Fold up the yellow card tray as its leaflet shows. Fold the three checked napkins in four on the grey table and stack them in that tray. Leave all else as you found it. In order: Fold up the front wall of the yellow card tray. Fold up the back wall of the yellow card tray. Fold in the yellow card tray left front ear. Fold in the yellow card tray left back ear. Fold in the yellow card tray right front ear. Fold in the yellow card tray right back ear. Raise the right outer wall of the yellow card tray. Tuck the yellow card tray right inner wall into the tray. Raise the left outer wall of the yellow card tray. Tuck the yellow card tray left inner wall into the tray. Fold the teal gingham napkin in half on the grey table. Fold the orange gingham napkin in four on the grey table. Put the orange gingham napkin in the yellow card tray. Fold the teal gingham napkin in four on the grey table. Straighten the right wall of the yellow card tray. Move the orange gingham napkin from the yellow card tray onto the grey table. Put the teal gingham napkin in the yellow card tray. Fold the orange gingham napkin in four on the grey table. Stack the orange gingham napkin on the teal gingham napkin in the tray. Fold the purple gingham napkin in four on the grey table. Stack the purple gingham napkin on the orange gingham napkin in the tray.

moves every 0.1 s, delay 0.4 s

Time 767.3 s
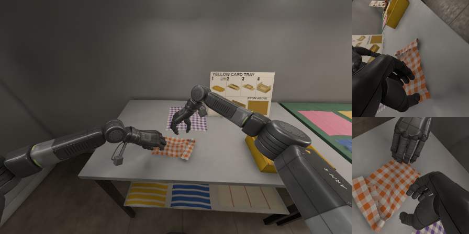C538 R501610357512599500401512496038t515521625i521573625m504573626r488574621l472575609e568566302 L470618336509594534401510498033t515477624i521429625m504429625r488430622l473428610e377573280 E502534

R476504500501504503500 L504495501497503503500
R477506499501504503500 L504495501496504503500
R479506499501503503500e487502501 L504495500496503503500
R479505499500503503500 L504496500497503503500
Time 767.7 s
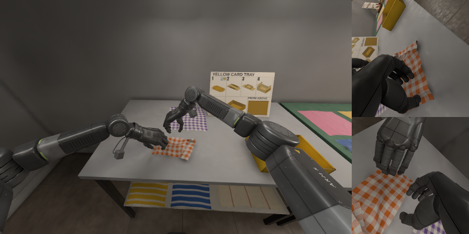C538 R491610358507600499400507502038t515521625i521573625m504573626r488574621l472575609e562567303 L471617337507596529400506503037t515479624i521427625m504427625r488427622l473425610e380572283 E502534

R483504499500503502500 L503496500498502503500
R487504498500502502500 L503497500498502502500
R493501499
hold
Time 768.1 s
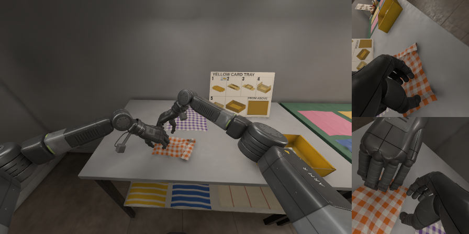C538 R482613358503600500400503507038t515521625i521573625m504573626r488574621l472575609e557569303 L473616337504597524400503507037t515479624i521427625m504427625r488427622l473425610e384570287 E502534

L501498499
hold
hold
R501501498 L500501499
